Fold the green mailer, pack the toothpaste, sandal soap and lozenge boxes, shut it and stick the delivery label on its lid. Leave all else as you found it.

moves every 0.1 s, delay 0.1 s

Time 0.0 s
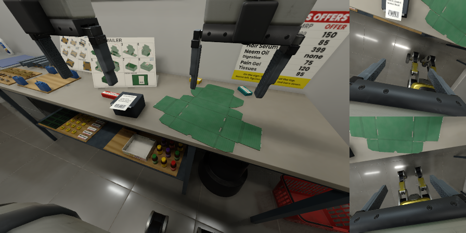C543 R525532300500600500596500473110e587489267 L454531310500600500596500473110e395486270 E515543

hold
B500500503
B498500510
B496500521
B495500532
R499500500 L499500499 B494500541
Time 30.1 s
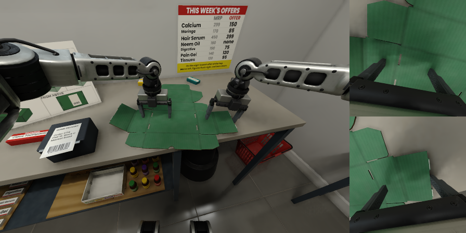C542 R549588342484599501599516496110e605526287 L480592350500600501600500497110e426522304 E500542

R490481502500499511500
R488481501501500511500
R486483501501500510500
R484485501500499508500
R481488502e494493504
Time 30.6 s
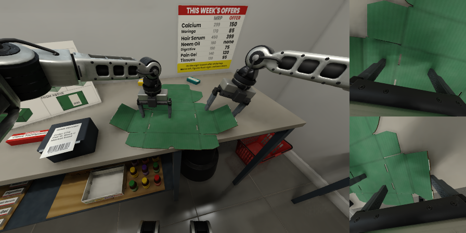C542 R545578342469595502595531496110e607525285 L480592350500600501600500497110e426522304 E500542

R478492502
R477496502500500497500
R481500502500500493500
R503505501499500489500
R526509502499500487500
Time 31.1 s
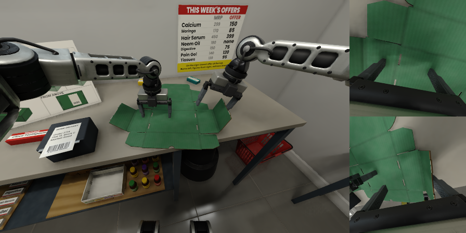C542 R536574342474596502596526497110e601520290 L480592350500600501600500497110e426522304 E500542

R531507512499500488500
R521502525500500490500
R506501540500500492500
R494503551500500494500
R480511547
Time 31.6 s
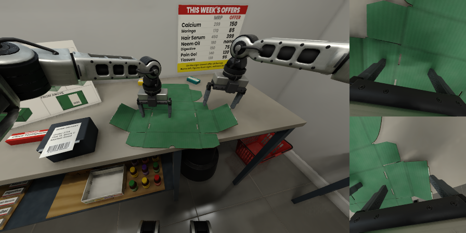C542 R546576354492600500600508496110e589520297 L480592350500600501600500497110e426522304 E500542

R470518536500500498500
R467525523
R469529514
R480528507
R490523503
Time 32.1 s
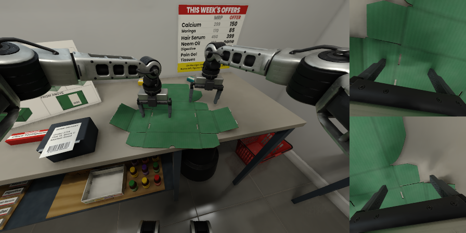C542 R532587368495600500600505496110e568528305 L480592350500600501600500497110e426522304 E500542

R494513502
R492505501
R493497501
R497491501
R495487501
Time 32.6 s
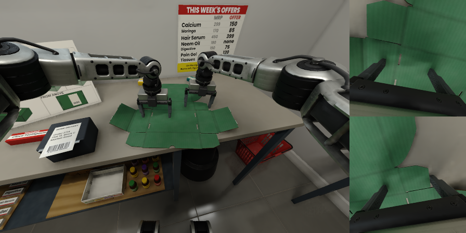C542 R529590368495600500600505496110e566529305 L480592350500600501600500497110e426522304 E500542

R494486501
R492485501
R490485501
R488486501
R488487501
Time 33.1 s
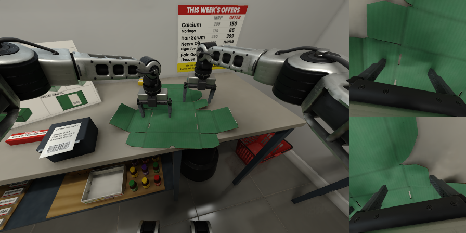C542 R526583368495600500600505496110e563526305 L480592350500600501600500497110e426522304 E500542

R500493501500500503500
R514500501500500505500e521498497
R521511501500500506500e528503495
R514521500500500506500e523510496
R506526500500500504500e512511499
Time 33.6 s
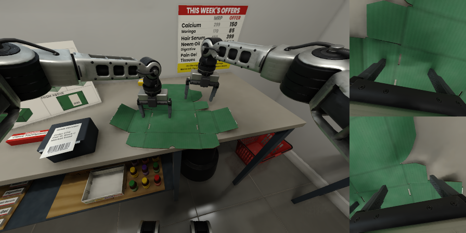C542 R530583368489599501599511496110e571527304 L480592350500600501600500497110e426522304 E500542

R500522501500500502500e504511500
R498514501e499506501
Re499503501
hold
hold
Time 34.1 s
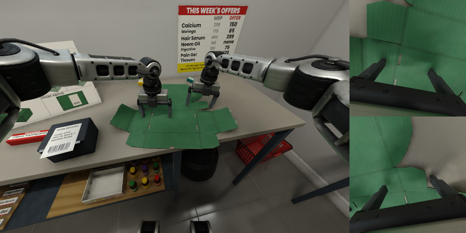C542 R531590368486599501599514496110e572530304 L480592350500600501600500497110e426523304 E500542

hold
hold
R495499503500499503500
R490496505500498505500
R489492504500499507500
R492488502500500509500
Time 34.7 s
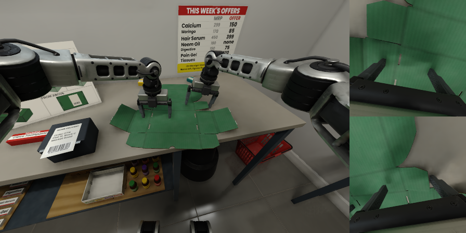C542 R528589369481598501598519498110e571530304 L480592350500600501600500497110e426523304 E500542

R493484502500499511500
R490482502500499511500
R487482501500500507500
R484484501500500504479
R484488501
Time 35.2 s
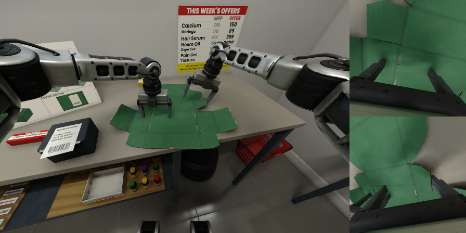C542 R524580369467594501594533498108e573529304 L480592350500600501600500497110e426523304 E500542

R486493501500500500470
R487499501501501499500
R486505502503501499485
R484511502505502502500
R483516501506502505492
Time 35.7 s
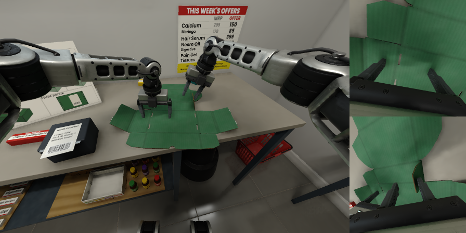C542 R516578369466594504594534498048e570528305 L480592350500600501600500497110e426523304 E500542

R486519501505502508500
R489519501503502508500
R492519502502501506500
R495516502501500502505
R500498501499500498500
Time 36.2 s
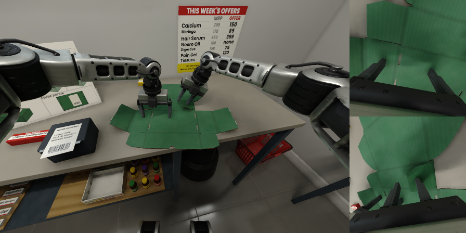C542 R510587370456589512590544498039e574535304 L480592350500600501600500497110e426523304 E500542

R505479501498499494517
R509473501497499490500
R513477499497499486506
R519478492500500485500e502473496
R524478483504501487488
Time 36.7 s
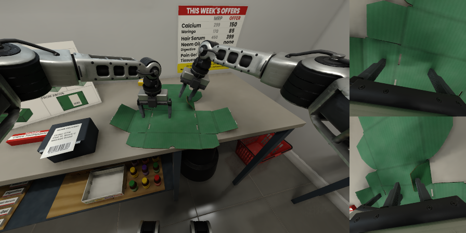C542 R514577369472596509596528498046e571524304 L480592350500600501600500497110e426523304 E500542

R522484471506502490500
R514492460506501493491
R505498453506501495500
R499503451505501495492
R496505450504500496500e517487487
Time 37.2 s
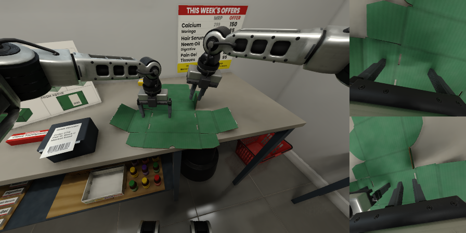C542 R522571349487597521599514498016e588514296 L480592350500600501600500497110e426522304 E500542

R497505450504500496492e512487489
R498505450504501496500e510488490
R497506451504501496493e504488493
R496511452504500496500
R495517455504500496500
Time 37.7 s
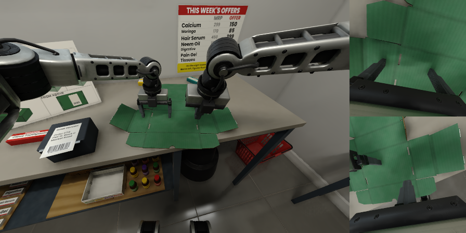C542 R520573322495595529600506497000e592507291 L480592350500600501600500497110e426522304 E500542

R493526462503500496500
R492533469503500497500
R492536477503500498500
R494535485502500498500
R497532495501500499500
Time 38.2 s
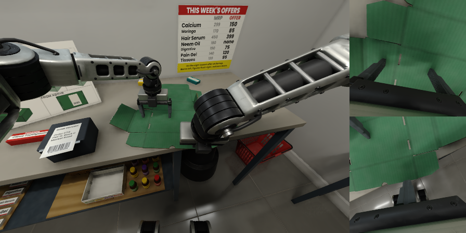C542 R517588305500593536600501498000e582512298 L480592350500600501600500497110e426522304 E500542

R499527503501500500500
R500516505
hold
R500501502500500500500
R500500501
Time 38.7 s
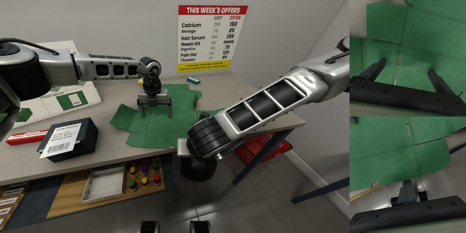C542 R516597305501593538600500497000e580517300 L480592350500600501600500497110e426522304 E500542

R500500502
R500498505e501496499
R500496508e501493498
R500492507
R500489505
R500486506
